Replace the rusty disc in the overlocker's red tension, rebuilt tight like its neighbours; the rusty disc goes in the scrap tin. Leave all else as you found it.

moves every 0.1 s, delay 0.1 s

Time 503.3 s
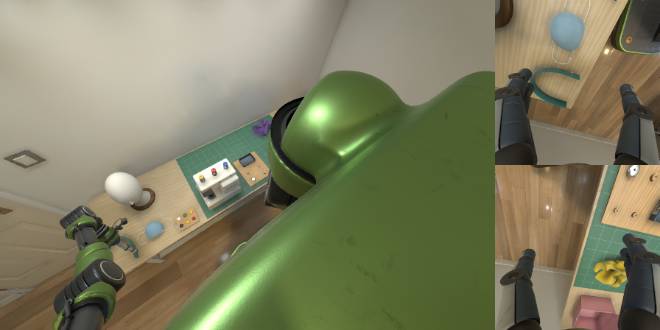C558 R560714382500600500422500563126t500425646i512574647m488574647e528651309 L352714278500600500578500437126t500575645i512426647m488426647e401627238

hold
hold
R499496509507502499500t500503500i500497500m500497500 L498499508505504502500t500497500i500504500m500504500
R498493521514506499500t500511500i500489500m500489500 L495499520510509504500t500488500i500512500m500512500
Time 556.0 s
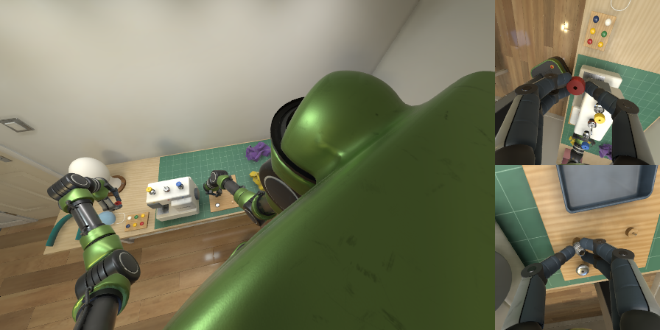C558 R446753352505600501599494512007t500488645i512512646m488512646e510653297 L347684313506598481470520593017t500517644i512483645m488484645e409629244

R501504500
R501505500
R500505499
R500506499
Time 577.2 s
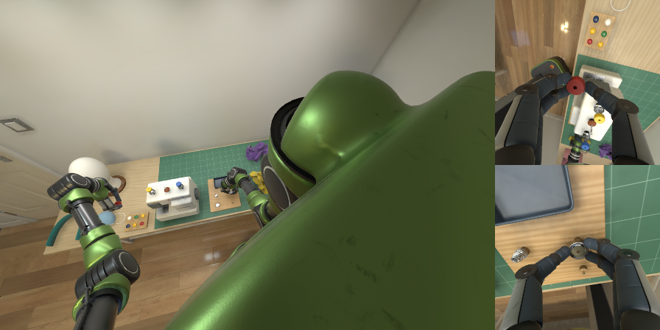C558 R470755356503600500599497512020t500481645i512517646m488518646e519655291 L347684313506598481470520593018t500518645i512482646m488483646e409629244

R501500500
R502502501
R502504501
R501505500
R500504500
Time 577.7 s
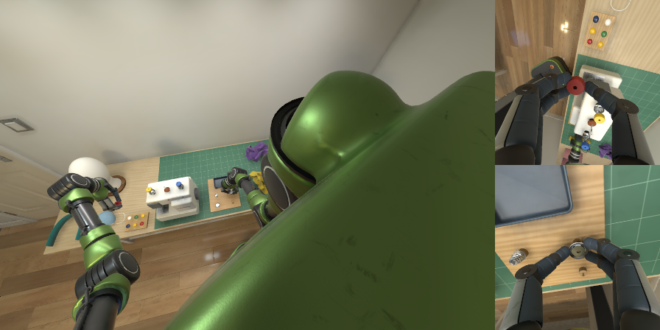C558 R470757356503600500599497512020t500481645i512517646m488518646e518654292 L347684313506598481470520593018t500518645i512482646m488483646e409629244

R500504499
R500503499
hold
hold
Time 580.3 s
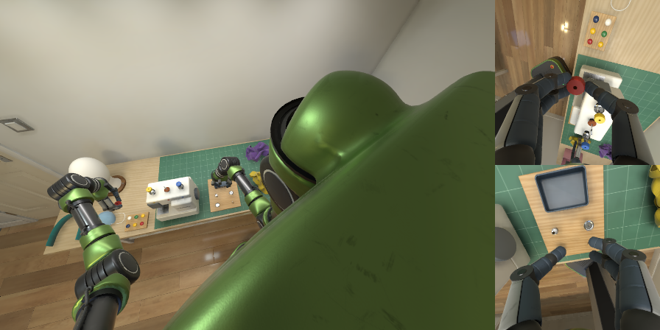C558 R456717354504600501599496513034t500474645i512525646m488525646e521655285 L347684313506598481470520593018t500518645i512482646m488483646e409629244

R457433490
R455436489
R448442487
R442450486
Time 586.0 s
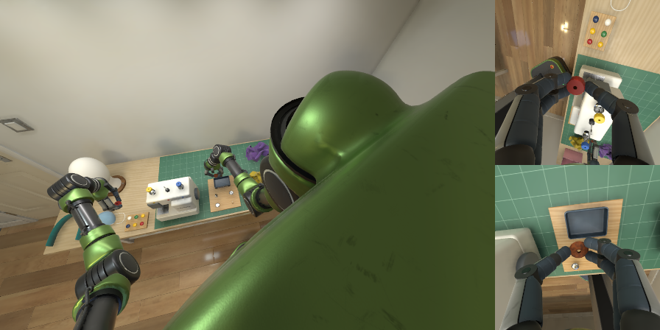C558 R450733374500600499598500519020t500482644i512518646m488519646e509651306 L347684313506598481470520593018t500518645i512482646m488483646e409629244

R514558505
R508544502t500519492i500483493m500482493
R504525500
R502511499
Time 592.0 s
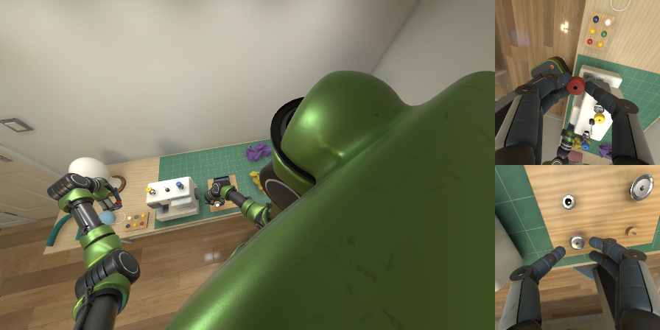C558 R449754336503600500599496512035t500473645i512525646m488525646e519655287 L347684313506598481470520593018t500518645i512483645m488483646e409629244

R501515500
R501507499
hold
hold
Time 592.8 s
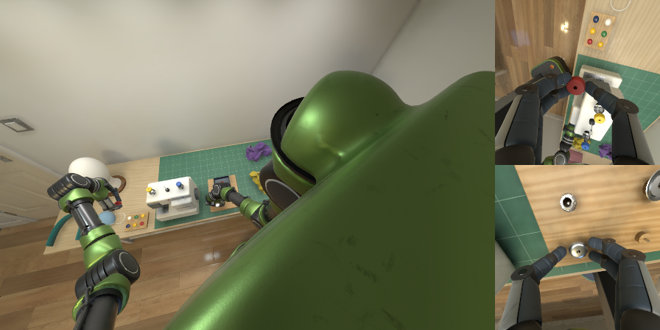C558 R449759336503600500599497512026t500479645i512521646m488522646e517655288 L347684313506598481470520593018t500518645i512483645m488483646e409629244

Rt500499500i500501500m500496500
R501497499m500496500
R501488499500499500500t500505498i500496499m500498499
R500476500t500514495i500489497m500492497
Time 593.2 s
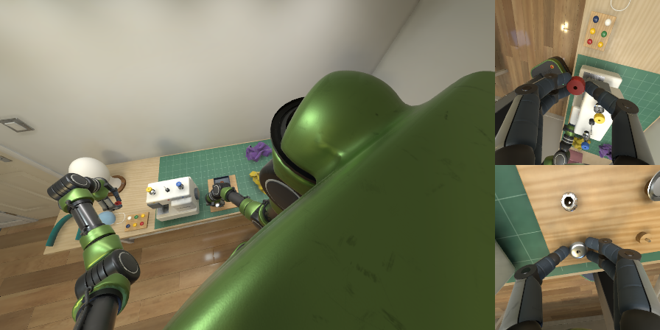C558 R449758336503600500599497513024t500479645i512520646m488520646e518655288 L347684313506598481470520593018t500518645i512483645m488483646e409629244

R500458500t500515495m500492497
R500442499t500514495i500488497m500490497
R499430499t500515494i500486495m500488496
R499425499t500517493i500484494m500486495
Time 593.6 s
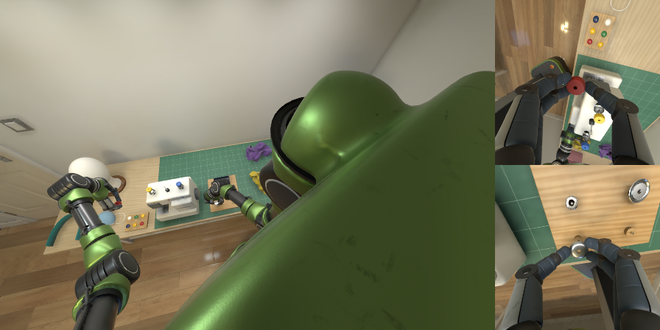C558 R449744336503600500599497514021t500482644i512519646m488519646e524655282 L347684313506598481470520593018t500518645i512483645m488483646e409629244

R498422499t500519491i500483493m500485494
R498422499t500520491i500482493m500484494
R496421500499501500500
R493422500
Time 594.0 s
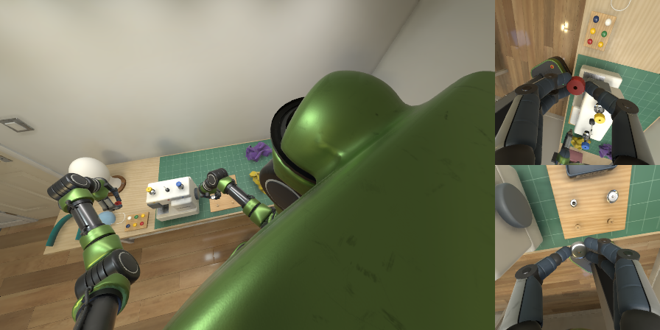C558 R447718336503600501599497514020t500482644i512518646m488519646e527655279 L347684313506598481470520593018t500518645i512483645m488483646e409629244

R483425500
R472431501500500500500
R455443502500500501500
R442457503
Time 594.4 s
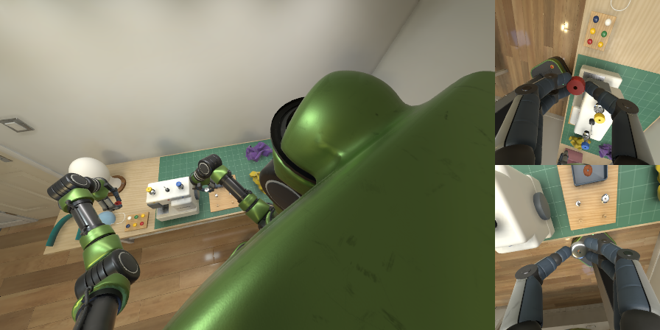C558 R441693337503600500599497513020t500482644i512518646m488519646e520655285 L347684313506598481470520593018t500518645i512483645m488483646e409629244

R431473503
R426485503
R423494503
R424498504500501501500
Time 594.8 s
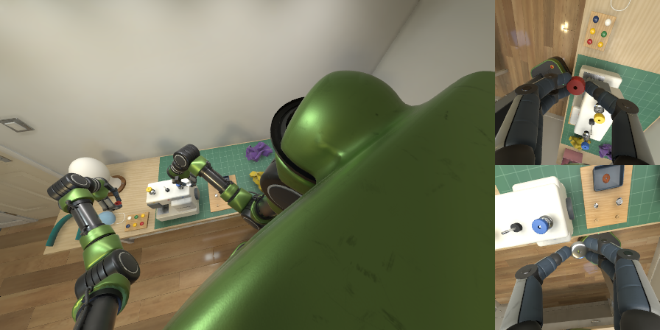C558 R414684338503600500599497513020t500482644i512518646m488519646e501651296 L348685313506598481470520593018t500518645i512483645m488483646e409629244

R426504503
R433510503
R454519502
R476524501
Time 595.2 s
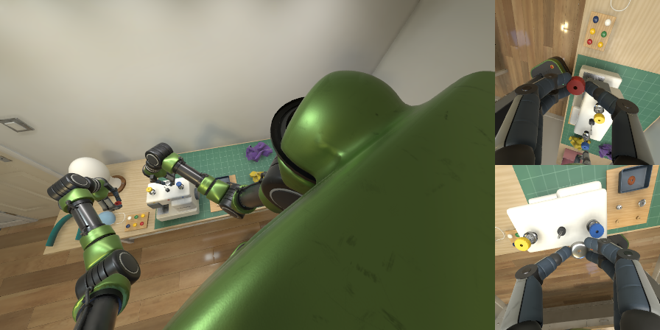C558 R391686340503600500599497512020t500482644i512518646m488519646e484644303 L348685313506598481470520593018t500518645i512483645m488483646e410629244

R493520500
R500511500t500519492i500481492
R502504499
R502502499
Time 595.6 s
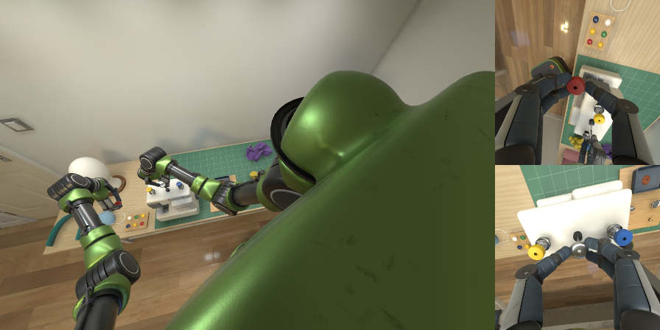C558 R389692340502600500599498512019t500482644i512518646m488519646e483643303 L348684313506598481470520593018t500518645i512483645m488483646e409629243

hold
R500501500
hold
hold
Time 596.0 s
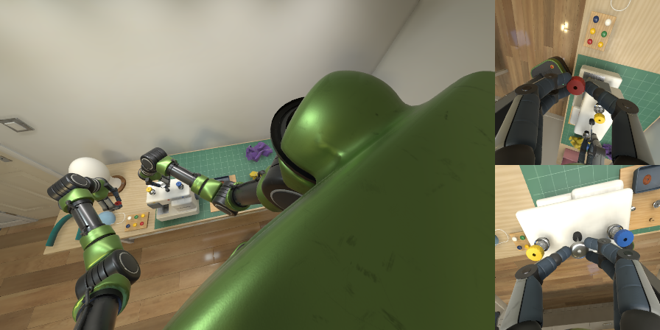C558 R389692340502600500599498512019t500482644i512518646m488519646e483643303 L348685313506598481470520593018t500518645i512483645m488483646e409629244

hold
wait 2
R501502499
R501504499
R501506499
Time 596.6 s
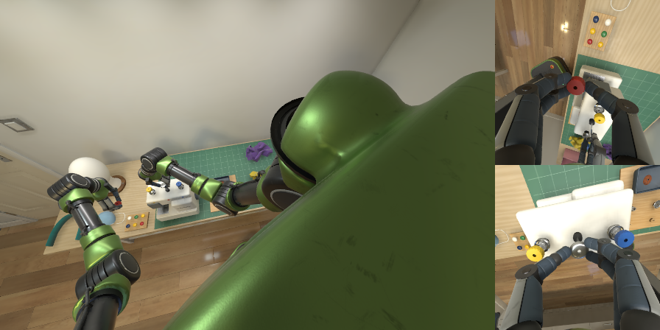C558 R389693340502600500599498512019t500482644i512518646m488519646e483643303 L348684313506598481470520593018t500518645i512483645m488483646e409629244

R501506499
R501505499
R501504499t500518493m500483494
R501503499
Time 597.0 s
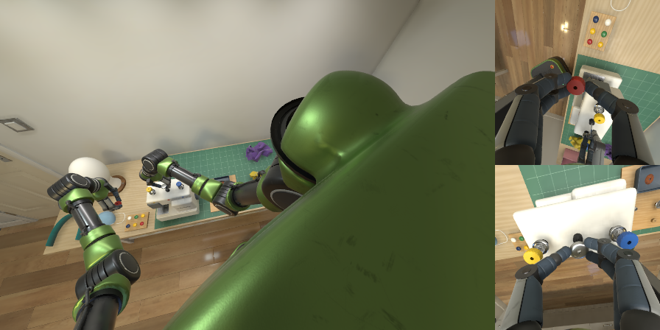C558 R389695340502600500599498512019t500482644i512518646m488519646e483644303 L348684313506598481470520593018t500518645i512483645m488483646e409629244

R501502499
hold
hold
hold
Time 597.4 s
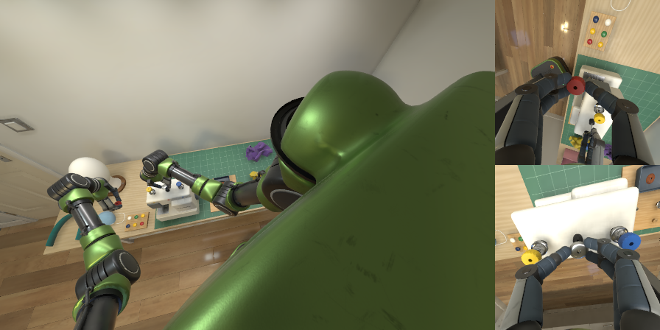C558 R389696340502600500599498512020t500482644i512518646m488519646e483644303 L348684313506598481470520593018t500518645i512483645m488483646e409629244

R501500500
R501502500
R501504500
R501505500
R501505500
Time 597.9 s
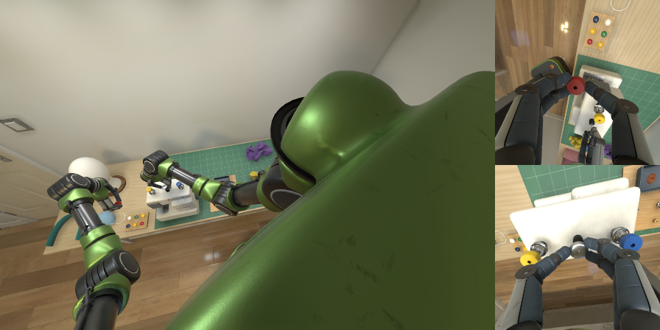C558 R389698340502600500599498512020t500482644i512518646m488519646e483644303 L348684313506598481470520593018t500518645i512483645m488483646e409629244

R501505500
R501505500
R501505500
R501505500
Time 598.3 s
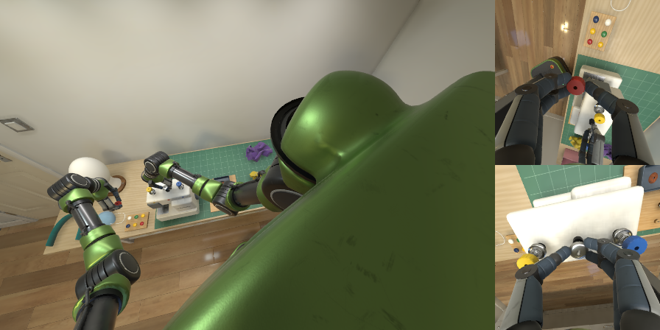C558 R389699340502600500599498512020t500482644i512517646m488519646e483643303 L348684313506598481470520593018t500518645i512483645m488483646e409629244

hold
R501502499
R501502499
hold
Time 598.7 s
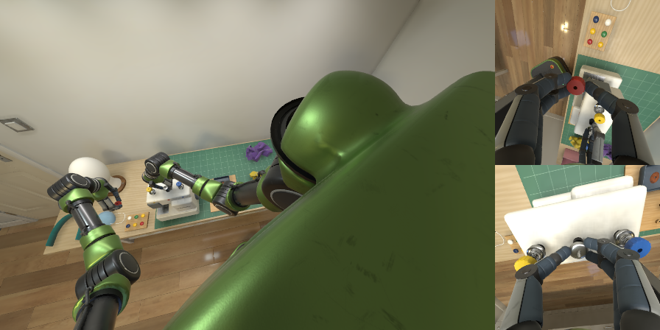C558 R389701340502600500599498512020t500482644i512517646m488519646e483644303 L348684313506598481470520593018t500518645i512483645m488483646e409629244

R501501500
R501502500
R501504500
R501505500
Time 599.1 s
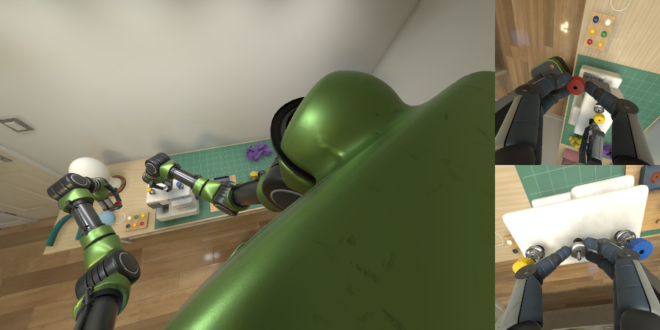C558 R389701340502600500599498512020t500482644i512517646m488519646e483643303 L348684313506598481470520593018t500518645i512483645m488483646e409629244

R501506500
R501506500
R501507500
R501506499
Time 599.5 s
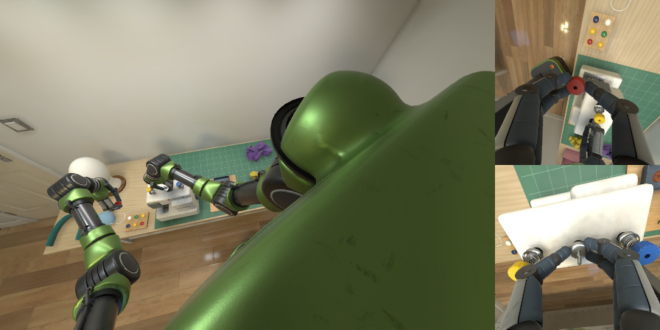C558 R389704340502600500599498512020t500482644i512517646m488519646e483643303 L348684313506598481470520593018t500518645i512483645m488483646e409629244

hold
hold
hold
hold
R501499500t500510497i500491497m500492497
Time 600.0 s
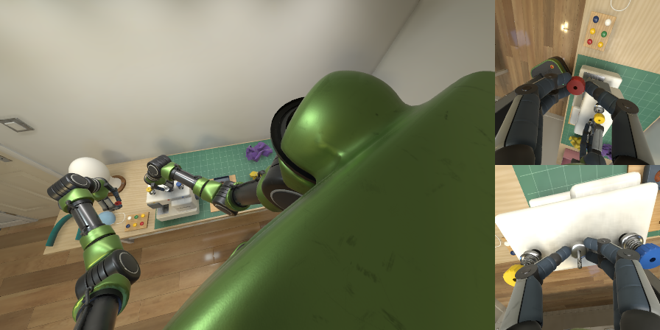C558 R389705340502600500599498512020t500481644i512517646m488519646e483643303 L348684313506598481470520593018t500518645i512483645m488483646e409629244

R501499500500499500500t500501500i500499500m500499500
Rt500499500i500501500m500502500
R501498500t500498500i500503500m500503500
R501489500t500497500i500504500m500504500
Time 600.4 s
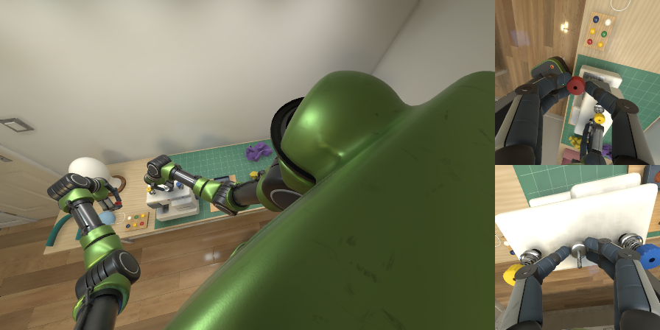C558 R389705340502600500599498513025t500479645i512520646m488521646e483643303 L348684313506598481470520593018t500518645i512483645m488483646e409629244

R501479499t500497500
R501470499
R503465499t500497500i500503500 Li500512496
R509457501m500501500
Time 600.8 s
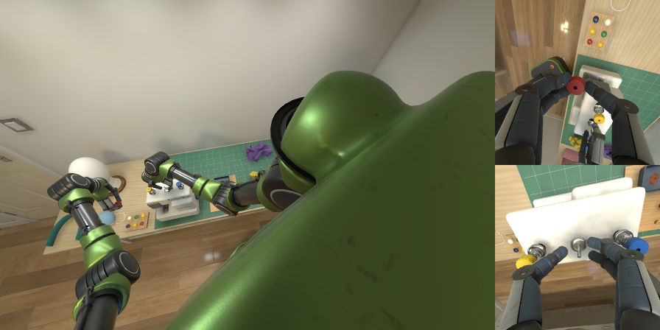C558 R389695340502600500599498513031t500476645i512523646m488524646e483644303 L348684313506598481470520593018t500518645i512483645m488483646e409629244

R519453503t500498500m500501500
R540464508
R560480512t500499500i500501500m500501500
R575495515
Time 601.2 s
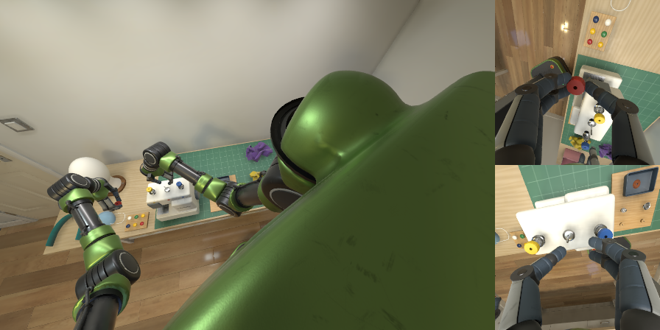C558 R400684342501600500599499513034t500474645i512525646m488525646e490647302 L348685313506598481470520593018t500518645i512483646m488483646e410629244

R580501516
R579510515500500499500
R576520514
R571533513
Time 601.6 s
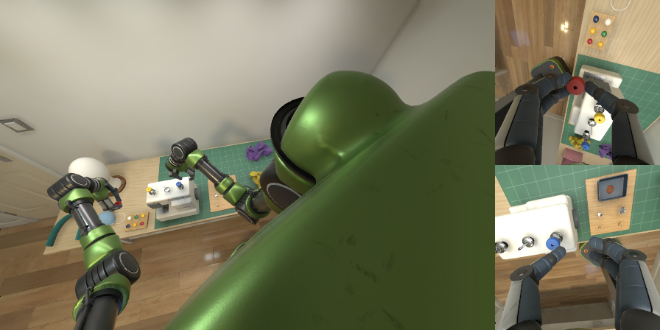C558 R429688348501600500599499513034t500474645i512525646m488525646e507653296 L347684313506598481470520593018t500518645i512483646m488483646e409629244

R565543513
R557553511
R551560509
R546565508
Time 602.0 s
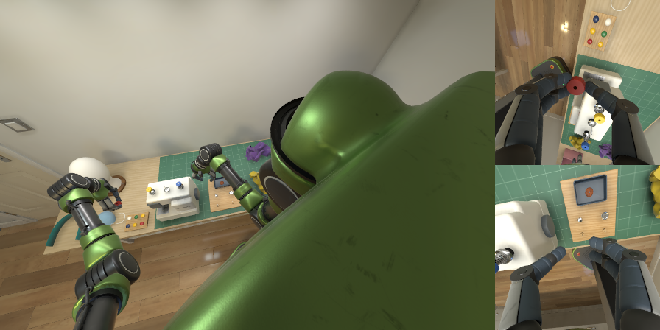C558 R447703352502600500599498513034t500474645i512525646m488525646e518655288 L347684313506598481470520593018t500518645i512483646m488483646e409629244

R543567507501501499500
R542568507
R541568507
R537569507501500499500
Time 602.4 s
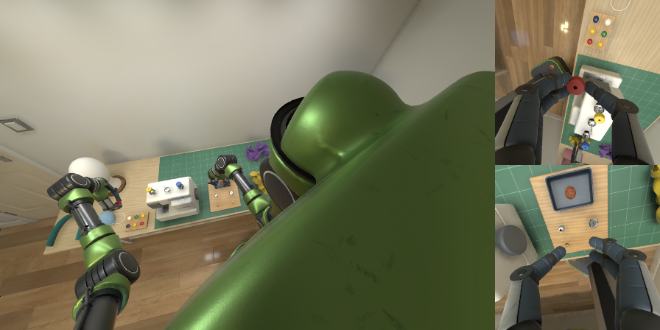C558 R461727355502600500599498512034t500474645i512525646m488525646e522655284 L347684313506598481470520593018t500518645i512483646m488483646e409629244

R531567506
R521558503
R513545501
R505526500
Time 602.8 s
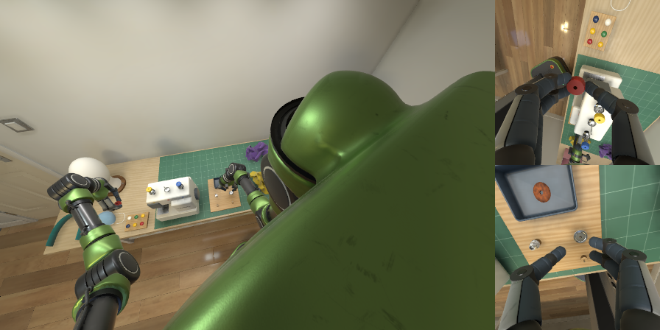C558 R470749357503600500599497512034t500474645i512525646m488525646e520655288 L347684313506598481470520593018t500518645i512483646m488483646e409629244

R502512499
hold
R500500499
hold
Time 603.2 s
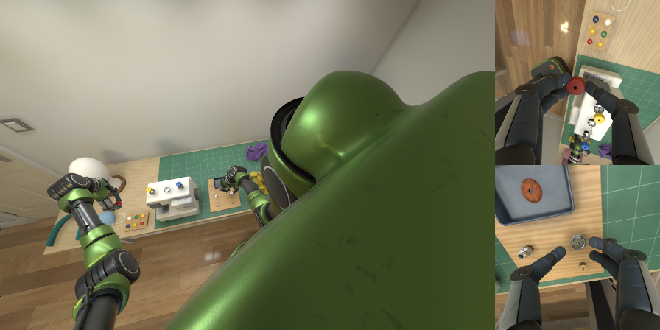C558 R470751357503600501599497512034t500474645i512525646m488525646e519655290 L347684313506598481470520593018t500518645i512483646m488483646e409629244

hold
R500507499
R500514499
R500520499
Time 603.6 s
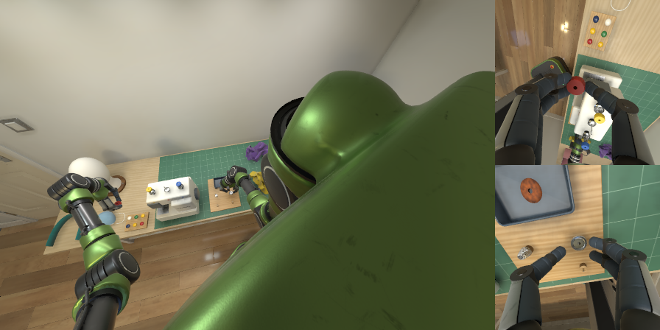C558 R470754357503600501599497512034t500474645i512525646m488525646e519655291 L347684313506598481470520593018t500518645i512483646m488483646e409629244

R501519499
R501513498
R501506499500500500500
hold
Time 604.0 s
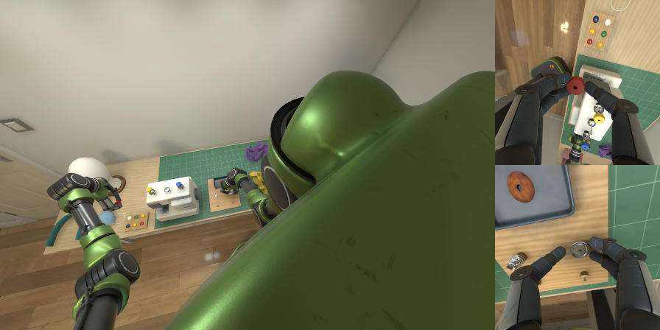C558 R470759357503600500599497512034t500474645i512525646m488525646e517654294 L347684313506598481470520593018t500518645i512483646m488483646e409629244

hold
hold
Rt500504500i500492500m500493500
Ri500491500m500491500
R500499499500499500500t500504500i500496500m500496500
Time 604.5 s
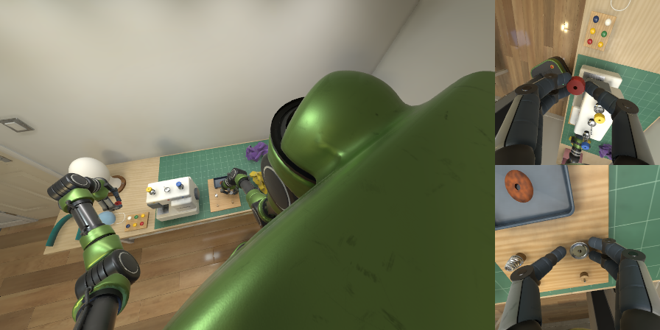C558 R470759357503600500599497512027t500476645i512520646m488521646e517654294 L347684313506598481470520593018t500518645i512483646m488483646e409629244

Rt500504500i500496500m500496500
R500499499500498500500t500504500i500501500m500501500
R500498499t500504500
R500488499t500507498i500494498m500494498
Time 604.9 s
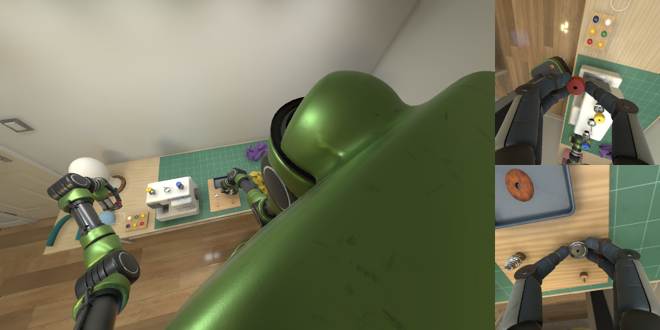C558 R470759357503600500599497514024t500480645i512520647m488521647e517654294 L347684313506598481470520593018t500518645i512483646m488483646e409629244

R500475499t500514494i500486495m500485495
R497455498t500521490i500480492m500479492
R493440498i500482493m500481493
R484431496i500482493
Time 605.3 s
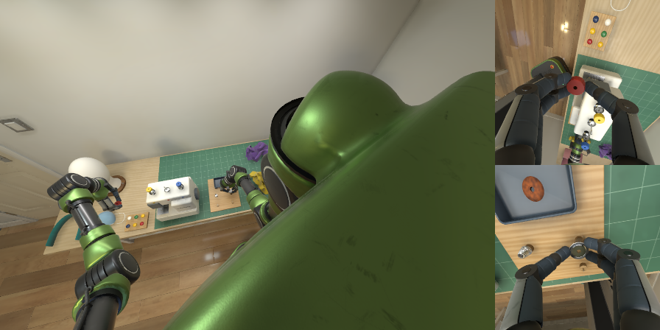C558 R468743356503600501599497514019t500482644i512518646m488519646e520655288 L347684313506598481470520593018t500518645i512483646m488483646e409629244

R475428494m500481493
R466428492
R461429491499501500500
R459430491
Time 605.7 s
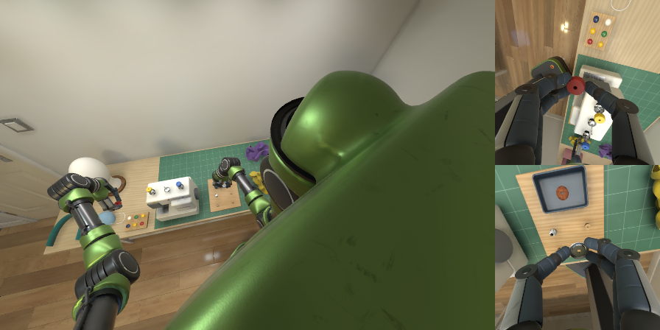C558 R458722355504600501599496514019t500482644i512518646m488519646e521655285 L347684313506598481470520593018t500518645i512483646m488483646e409629244

R458431490
R456433489
R453436489500500501500
R446444487
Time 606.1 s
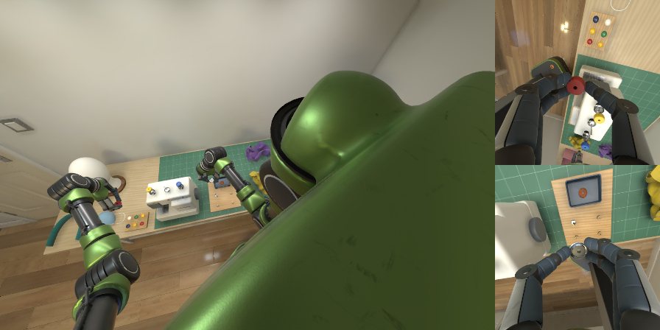C558 R441696351503600501599497513019t500482644i512518646m488519646e516655290 L347684313506598481470520593018t500518645i512483646m488483646e409629244

R439452486500501501500
R432464485
R428474483
R425485483
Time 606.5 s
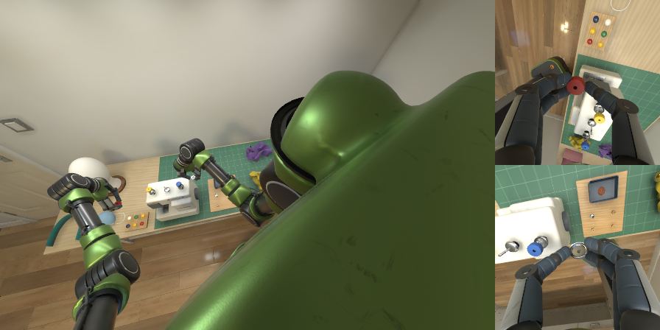C558 R418685346503600500599497513019t500482644i512518646m488519646e503652298 L347684313506598481470520593018t500518645i512483646m488483646e409629244

R423493482
R425502482
R431509484500501502500
R452518488
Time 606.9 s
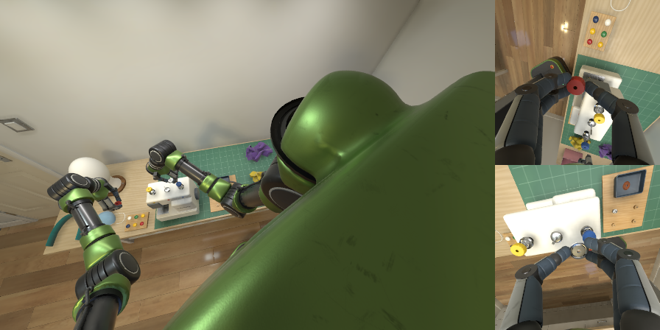C558 R393686341503600500599497512019t500482644i512518646m488518646e486645303 L348685313506598481470520593018t500518645i512483646m488483646e410629244

R475524493
R492520498500500501500
R500512500
R502504500
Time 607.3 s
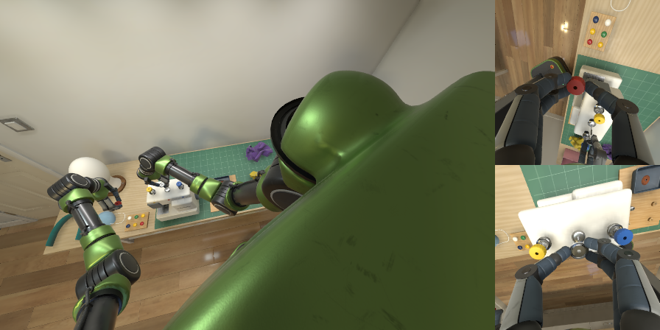C558 R388691340502600500599498512019t500482644i512518646m488518646e482643303 L348684313506598481470520593018t500518645i512483646m488483646e410629244

hold
R501501499
hold
hold
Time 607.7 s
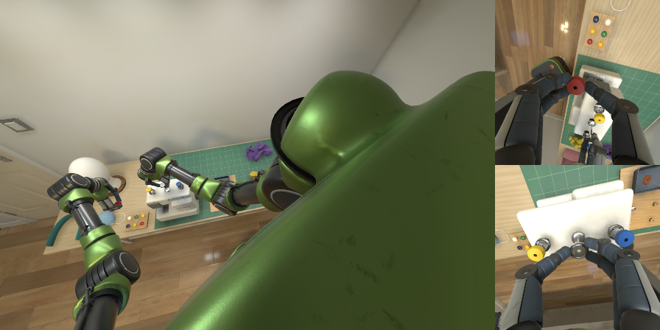C558 R388692340502600500599498512019t500482644i512518646m488518646e482643303 L348685313506598481470520593018t500518645i512483646m488483646e409629244

hold
hold
R502502499
R503505499
R503507499
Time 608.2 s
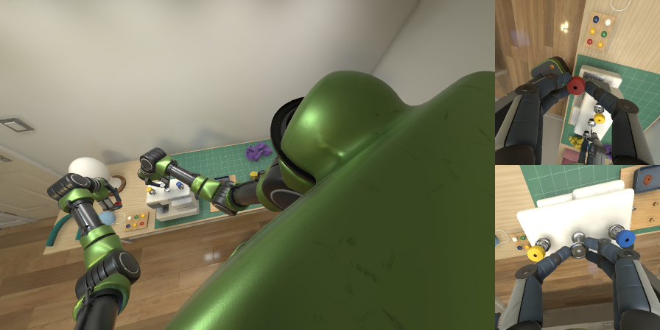C558 R389693340502600500599498512019t500482644i512518646m488518646e482643303 L348684313506598481470520593018t500518645i512483646m488483646e409629244

R502506499
R501505499
R501504499
R501503499
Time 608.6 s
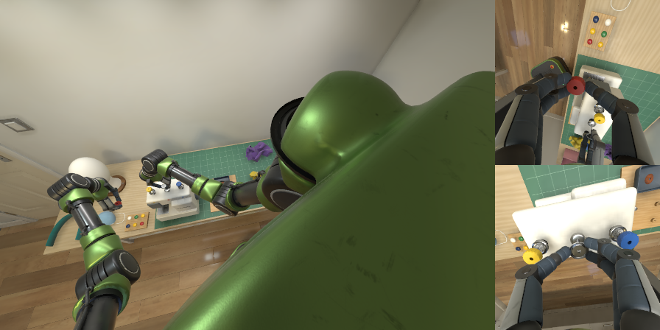C558 R389695340502600500599498512019t500482644i512518646m488518646e483643303 L348684313506598481470520593018t500518645i512483646m488483646e409629244

R501502500
R501501500
hold
hold
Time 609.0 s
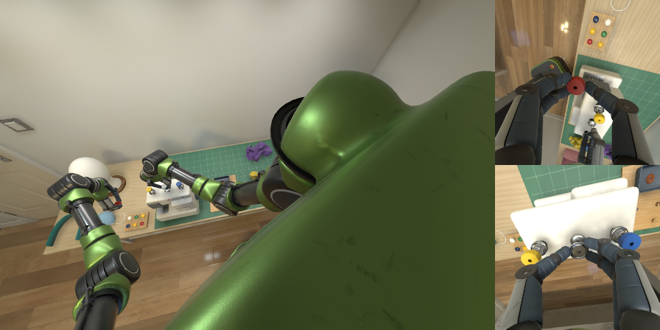C558 R389696340502600500599498512019t500482644i512518646m488518646e483643303 L348684313506598481470520593018t500518645i512483646m488483646e409629244

hold
R501500499
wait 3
R501500500
R501502499
